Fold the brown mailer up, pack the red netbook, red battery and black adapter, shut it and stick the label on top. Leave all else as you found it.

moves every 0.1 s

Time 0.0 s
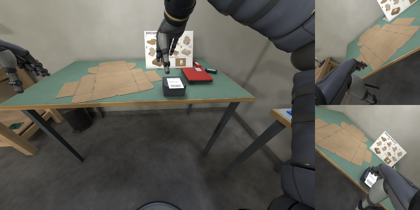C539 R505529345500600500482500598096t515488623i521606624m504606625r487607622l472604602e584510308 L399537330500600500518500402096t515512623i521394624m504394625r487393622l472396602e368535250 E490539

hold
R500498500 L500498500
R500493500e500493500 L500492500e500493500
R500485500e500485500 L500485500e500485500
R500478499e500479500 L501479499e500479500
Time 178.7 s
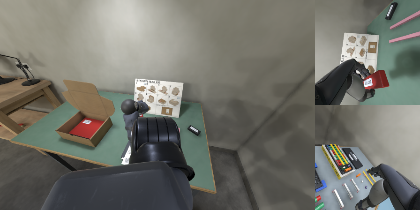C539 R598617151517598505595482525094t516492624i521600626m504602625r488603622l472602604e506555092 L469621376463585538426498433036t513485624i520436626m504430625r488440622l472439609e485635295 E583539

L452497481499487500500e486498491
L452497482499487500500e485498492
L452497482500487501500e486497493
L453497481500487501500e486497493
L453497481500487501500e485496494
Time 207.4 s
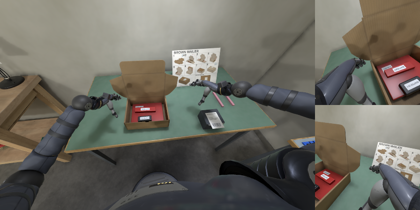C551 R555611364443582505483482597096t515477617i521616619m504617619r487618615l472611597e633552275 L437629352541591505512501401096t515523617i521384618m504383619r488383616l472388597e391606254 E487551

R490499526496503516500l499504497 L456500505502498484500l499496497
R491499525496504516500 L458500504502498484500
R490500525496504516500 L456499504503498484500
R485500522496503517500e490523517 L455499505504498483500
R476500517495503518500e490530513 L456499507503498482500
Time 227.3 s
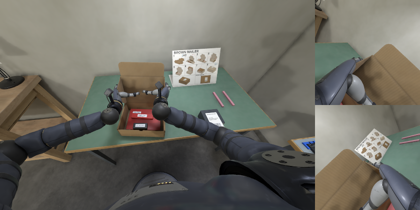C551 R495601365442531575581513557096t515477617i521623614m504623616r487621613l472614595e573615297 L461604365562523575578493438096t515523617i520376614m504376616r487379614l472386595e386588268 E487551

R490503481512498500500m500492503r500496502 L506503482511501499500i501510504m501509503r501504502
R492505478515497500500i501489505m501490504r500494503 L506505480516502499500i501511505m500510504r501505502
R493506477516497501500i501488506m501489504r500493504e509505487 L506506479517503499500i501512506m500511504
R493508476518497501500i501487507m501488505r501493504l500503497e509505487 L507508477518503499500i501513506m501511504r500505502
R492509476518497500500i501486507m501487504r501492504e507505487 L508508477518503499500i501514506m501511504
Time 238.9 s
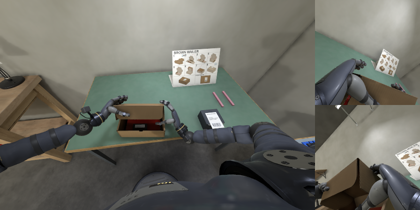C551 R503625339404502526519438576096t515483621i521611621m504611623r488612619l472609599e606597294 L458613342593528526526503403096t515517620i521389622m504389623r488388619l472391598e370575251 E487551

R500499500
R499491494500499500500
R499481486501499500500 Lt498497500
R499475483
R498474483499500500500
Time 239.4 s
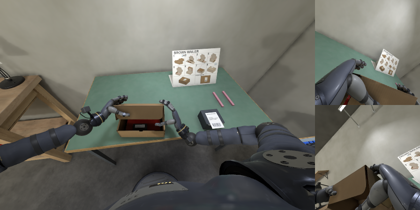C551 R502617332403502526519437576096t515483621i521610621m504611623r488612619l472609599e609595293 L458613342593527526526503403096t516516620i521389622m504389623r488388619l472390598e370575251 E487551

R497475484495502501500
R496477487491504501500
R495481494488505501500
R494488502486505500500 Lt498499501
R493495509485504500500
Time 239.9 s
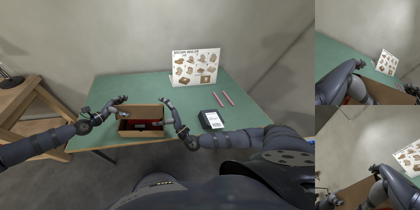C551 R499607329406508532525454585096t515483621i521610621m504611623r488612619l472609599e613593290 L458613342593527525526503403096t515517620i521389622m504389623r488388619l472390598e370575251 E487551

R493499514484504499500e496499508
R493501516483503499500
R492503516483503499500
R493506515483502499500 Lt498498500
R494509515483501498500
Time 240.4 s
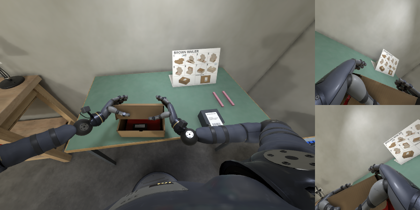C551 R496609336407519532529481594096t515483621i521610621m504611623r488612619l472609599e610593294 L458613342593527526526503403096t515517620i521389622m504389623r488388619l472390598e370575251 E487551

R494511516484500498500
R494512516485499498500
R496509510490499499500 Ll500501501
R498505504l498498502
hold
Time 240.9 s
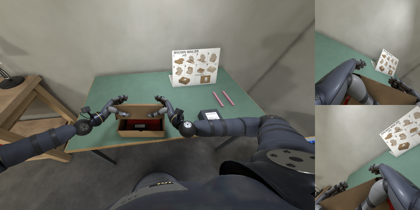C551 R494612341408527528528496596096t515483620i521610621m504611623r488612619l474612597e609590298 L458613342593527526526503403096t515517620i521389622m504389623r488388619l472390598e370575251 E487551

Rl497496503 Ll501501501
R498504500 L502502502t498500501
R498510496502500500500l496496503 L501508496504500500500
R498517490507500499500l496496503 L501516489508499501500l500501500
R498521487509500499500 L501519486510498502500t499498500e503515491
R498521488510500500500l496496503 L501519487510499501500l498501501e503512494
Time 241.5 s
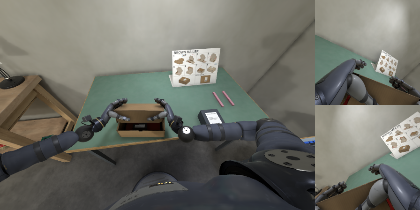C551 R494617338409527531528486595096t515483620i521610621m504611623r488612619l473610598e607594296 L458618338591527530528514405096t514519620i521389622m504389623r488388619l474389598e371580247 E487551

R499520490509500500500l495496503 L502518489510500500500l498502502e504511498
R499520491509499501500t500501500 L502518491509501499500t500496501l497502501
R499520492509499502500l494496503 L501517494509501499500l497502501
R499519493508499502500t500503501 L501517495508500499500t501496501l497503502
R499518494506499502500 L501517495507500499500l497504503
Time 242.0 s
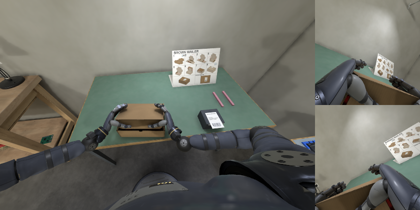C551 R494625333409521536528467590096t515482620i521610621m504611623r488612619l474610598e605601291 L458626333591521535527532409096t513518620i521389622m504389623r488388619l473389597e373586247 E487551

R499518494505499502500l493495503 L500516495506500499500t502497501l496503502
R498514494 L500512496l496505503
R498510495497499501500l493495504 L501508497498500499500
R497507495494500500500t501503501e499500501 L502505496495499501500l497508505
R496505492492500498500l494493505 L503504494493499503500t501498501l497507505
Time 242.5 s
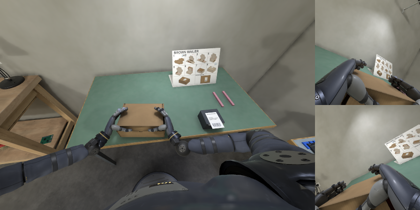C551 R493630331409520537527462588096t515482620i521610621m504611623r488612619l471611598e603604290 L458630330592519536527537411096t515517620i521389622m504389623r488388619l471390597e374588246 E487551

R494501490491499496500t501503501l496494504 L505500492492500505500t501499501
R493499487490499494500l498496502 L506498489491500506500t500501500l499503502
R494499487490500494500t500499500l499498501 L505499488490500506500l499502502
R496502487490501495500l500499500 L504501489490499506500t500502499
R497504489490501496500l501500500 L502504489490499505500l500501501
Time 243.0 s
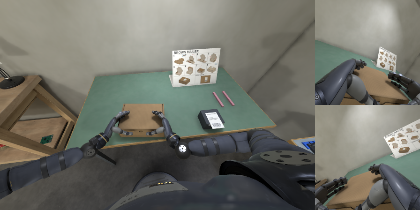C551 R491631324412535532524476594096t515484621i521610621m504611623r488612619l467605601e603603290 L461631324588535532524524406096t515516621i521389622m504389623r488388619l469395602e372585241 E487551

R498505490491501497500l501500500 L502505490491499504500l500498499
R499505493493500498500l501499500 L501505493494500503500
R500505495496500498500l499500500 L500505496496500501500l501499499
R500505497497500499500l500499500 L500505497497500501500l501499499
R499505498497501499500l500501500 L500505498497500501500l501499499
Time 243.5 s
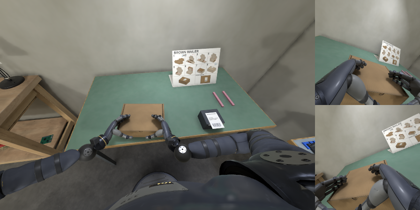C551 R490634321414542528524484596096t515483621i521610621m504611623r488612619l470607600e603604289 L461634321586542528524515404096t516517620i521389622m504389623r488388619l471393600e370584239 E487551

R500504499l501500500 L500503499l500498499
Ll500499499
Rl500499500
R500500500 L500500500
Rl499499501
Rl499500500
L501500500l499501501
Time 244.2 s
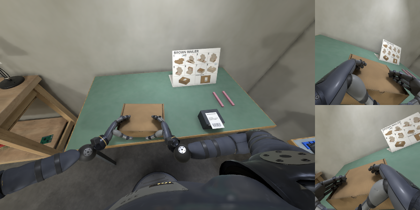C551 R490635320415544528524486596096t515483621i521610621m504611623r488612619l473608599e603604289 L461635320586543527524514404096t516517620i521389622m504389623r488388619l473391599e370583240 E487551

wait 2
Ll499500500
Rl498500500
hold
R502500501503500500500 L499500502503499500500
R505499503510500500500l499499501 L496500503510499500500l499500500
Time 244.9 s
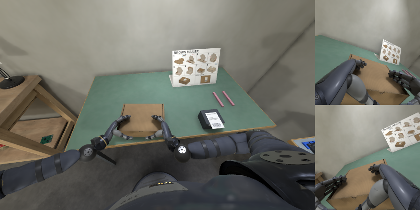C551 R490635320414543529524484596096t515483621i521610621m504611623r488612619l471608599e603604289 L461635321586543529524515404096t516517620i521389622m504389623r488388619l472391599e371584240 E487551

R507500504516500500500 L494500504516500500500
R506503505518500500500l501500500 L495502505518500500500
R504506507518500501500l501501500 L497505507518500499500
R502509510518499501500e492506502 L499509509518500499500l501500500
R500509513514499500500 L500509511514500500500
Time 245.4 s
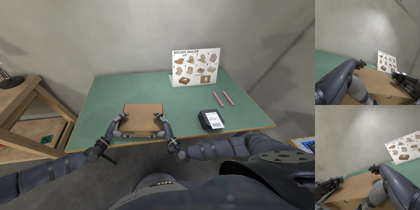C551 R493636324414533540524458588096t515483621i521610621m504611623r488612619l472609599e602606288 L459636324586533540525541412096t516517620i521389622m504389623r488388619l471391599e375591241 E487551

R500504518507498500500 L501505515507499500500
R501500523502498500500 L501501519502497500500
R502500524500498500500 L501500521500497500500e507504512
R501500526500498500500 L501500522500497500500t499498501e506503513
R501501526500498500500t498503500 L501501522500497500500t499498501
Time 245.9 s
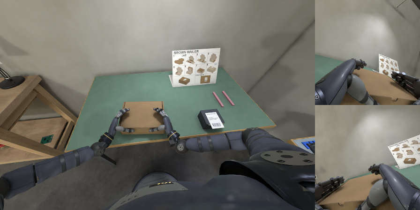C551 R493637334413529539521450584096t516481620i521610621m504611623r488612619l472609599e601604292 L460638333584529545527550418096t516519620i521389622m504389623r488388619l472391599e379595247 E487551

R501500521500498500500 L501501517500497501500
R501500511t498503501 L500500509t498497501
Rt498503501 Lt498497501
R500500500t499503501m500498500r500494503l500496503 Lt498497501
Rt500506502i500498501m500497501
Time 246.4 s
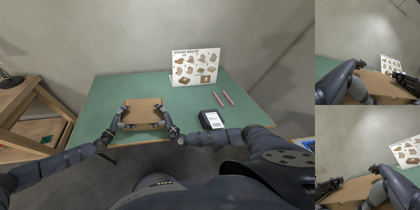C551 R493637341412529537519450584096t515483620i521610621m504611623r488611619l472608600e601603294 L460637339583529548529550418096t516518620i521389622m504389623r488388619l472391599e380596249 E487551

L500500500
R501499499499500500500t500506502i500498501m500498501 L499499499499500500500i500504502m500504502r500504502l500503503
R509492489492500500500i500498501r500499500 L493493490494500499500t499499500i500512504m500512502r500513503l500510506
R519482480485500499500t500506502m500498501r500498500e528476494 L486484480487501499500i500512503m500512502r500513502l500510506
R523470491483496497500t500504502i500498501 L483475487485503500500t501501500i500509502m500510501r500511501l500510505
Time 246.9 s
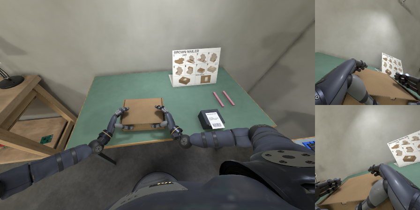C551 R498634336412534534519460590096t515489622i521607623m504608624r488605622l472605602e607598292 L457635334583533545530541414096t515516621i521399625m504399625r488399622l473401605e376591243 E487551

R522462510485493496500t500505501i500497501m500498501 L482467503486506501500i500510501m500513501r500512500l500511504
R527471513492495494500t500501501i500497502m500495501r500494500l500496503 L482467520488507502500i500513500m500512500r500512500l499505502
R534488502499500491500t500505501i500492502m500489500r500488500l500492505 L483472528490506502500i500511500m500511500r500510500l499504501
R541501490506505488500t499511501i500492502m500488500r500488500l500491504 L489483520494504501500t500488504i500501500m500500499r500502500l499498499
R544506482510507487500t500514501i500490501m500488500r500488500l500491504 L496493507t500495502i500502500m500502500r500502500l499499499
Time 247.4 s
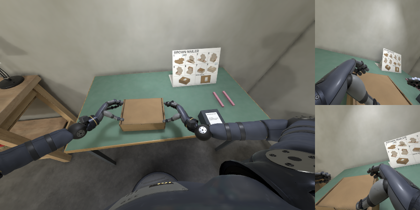C551 R514624337417549527511467594086t515497625i521599626m504596625r488594622l472597606e622578287 L448620341586542529520524405086t515515622i521413626m504414625r488414622l473415610e369577245 E487551

R530505485508505491500t500511500i500489500m500488500r500488500l500493503 Lt500490503m500502500l499498499
R511502494t500510499i500490499m500488500r500488500l500486502 Lt500492501
Rt500511500i500490500m500488500r500488500l500486501 Lt500491501
R499501501t500511500i500489500m500488500r500488500l500489500 Lt499487500
R500500500t500510500i500488500m500488500r500495500l500491500 Lt499488500
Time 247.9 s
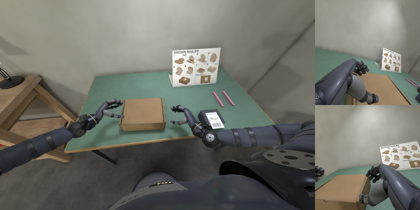C551 R522625333423553534513460591050t515515625i521583626m504578625r488575622l472579609e626575283 L448620342586542528520524405069t515500625i521415625m504416625r488415622l473416611e369576245 E487551

Rt500509500i500488500m500495500r500495500l500495500 Lt500489501i500507500m500503500
Rt500503500i500495500m500496500l500496500 Lt500501500i500501500m499500500
R513503495503503496500t500503500i500495500m500498500l500498500 Lt500499500i500499500m500499500
R531508488508506490500t501510498i500494499m500496499 L499500501
R542511482511507487500t500501500i500499500m500499500 L499500501
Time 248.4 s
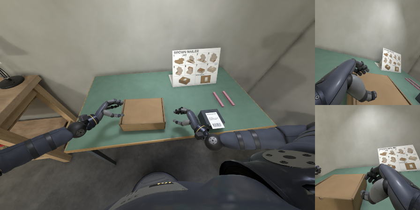C551 R526626332426555539514456589033t515523625i521571626m504570625r488570622l473572609e628572280 L448620342586542528520524405061t515492625i521417626m504416625r488415622l473416611e369576246 E487551

R544512480512508487500t499500500i500499500
R544512480512508487500t499497501 L500500500
R544512481512508487500
R545512481512508487500
R545513480512508486500
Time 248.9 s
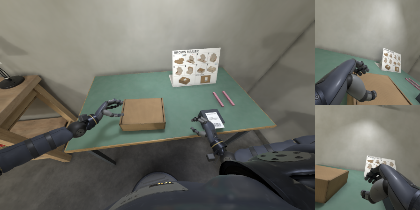C551 R554633322450560563511433573029t515524625i521569625m504569625r488570622l473572609e632567274 L448620342586542528520524405061t515491625i521416625m504415625r488415622l473416611e369576246 E487551

R545513480511509486500
R545513480511509487500
R545512481512508487500
R545513481512508486500
R544514481512509486500
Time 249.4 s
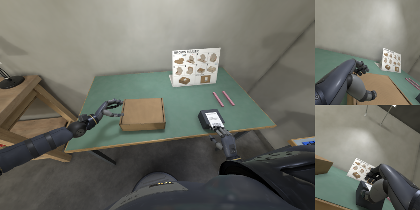C551 R579640312476553581502417555029t515525625i521569625m504569625r488570622l473572609e632569271 L448620342586542528520524405061t515491625i521416625m504415625r488415622l473416611e369576246 E487551

R544513481512509487500
R531509487508506491500
R514505495503503496500
R502502500
hold
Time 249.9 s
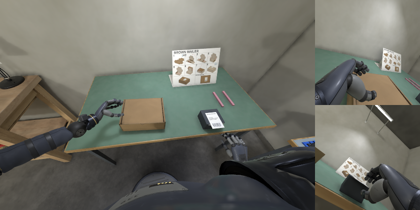C551 R593643307489545589495411545029t515525625i521569625m504569625r488570622l473572609e631574269 L448620342586542528520524405061t515491625i521416625m504415625r488415622l473416611e369576246 E487551

hold
hold
R500500509t500506500i500495500m500495500r500495500l500495500
R500501518
R500501522t500506500i500495500m500495500r500495500l500495500e499498507
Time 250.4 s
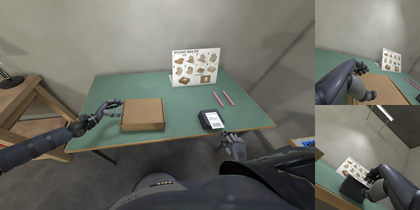C551 R592643311490545588495411545022t515529625i521565625m504565625r488566622l473568609e631574270 L448620342586542528520524405061t515491625i521416625m504415625r488415622l473416611e369576246 E487551

R500501522t500505500i500495500m500495500r500495500l500495500
R500501522t500505500i500495500m500495500r500495500l500494500
R500501521t500505500i500495500m500495500r500495500l500494500
R500501521t500505500i500495500m500495500r500495500l500494500
R500501519t500505500i500495500m500495500r500495500l500494500
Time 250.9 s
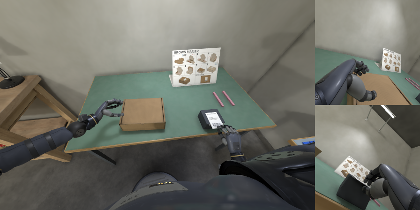C551 R593644322490545588495411545007t515536625i521558626m504558625r488559622l473560610e630573272 L448620342586542528520524405061t515491625i521416625m504415625r488415622l473416611e369576246 E487551

R500500512t500505500i500494500m500495500r500494500l500494500
R500500504t500506500i500494500m500495500r500494500l500495500
Rt500504498i500498499m500499499r500495500l500496500
Rt501509496i500497497m500499498
Rt501509496r500498499
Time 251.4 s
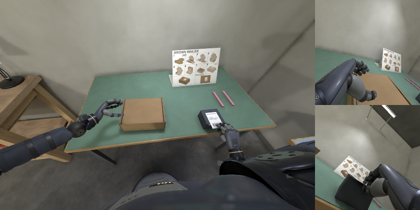C551 R593644325490545589495411545001t515539625i521554626m504555625r488552623l472552610e630573273 L448620342586542528520524405061t515491625i521416625m504415625r488415622l473416611e369576246 E487551

Rt501511497i499493498m500496499r500497499l500497500
R500501500t501511497
Rt501512496i499492498m501495499r500497499
Rr501496498
R500501501
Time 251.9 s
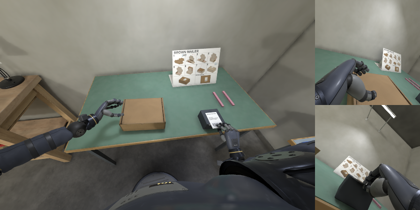C551 R593643325490545589495411545000t515541624i521554626m504554626r487552622l472549610e630573273 L448620342586542528520524405061t515491625i521416625m504415625r488415622l473416611e369576246 E487551

R500494500
R500485498
R501475496
R501466493500500500500r500499500
R501459492
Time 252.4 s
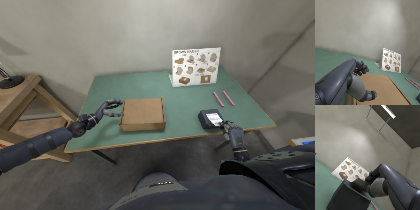C551 R593634324490546588495411545000t515542624i521553625m505553625r488549621l473549610e633563271 L448620342586542528520524405061t515491625i521416625m504415625r488415622l473416611e369576246 E487551

R500456492
R500456493
R501459494
R500474496
hold
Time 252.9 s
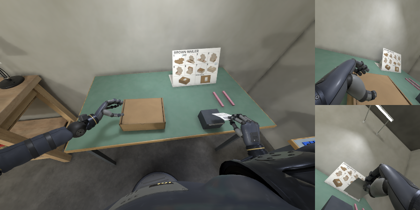C551 R593613320490546588495411546000t515542624i521553625m505553625r488549621l472549610e635543267 L448620342586542528520524405061t515491625i521416625m504415625r488415622l473416611e369576246 E487551

hold
hold
hold
R479499506 L504501519505499505500
R457499512 L509502537510497510500
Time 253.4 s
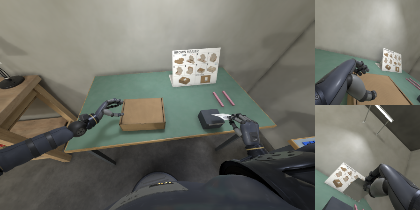C551 R590613321490545589495411545000t515542624i521553625m505553625r488549621l472549610e635545268 L448620345585544530519527406061t515491625i521416625m504415625r488415622l473416611e370578248 E487551

R447500516500501500500 L512503546512497512500e522527526
R448500516 L511503547513496513500e522518530
R448499515t502509497m500496498 L511502546514496513500
R448499514500500500500 L511503541512496511500
R447499514500501500500e483548521 L506502526507498507500
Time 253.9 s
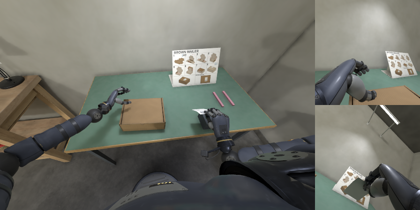C551 R564613328491545589495411545000t515542624i521553625m505553625r488549621l472549610e632566273 L454622367573552544516550415061t515491625i521416625m504415625r488415622l473416611e382588263 E487551

R447499515e478548524 L501501509503499503500
R447499515e473547524
R448499514500500500500e469545523 L499500499
R448499514e464543523
R448499514e459540523
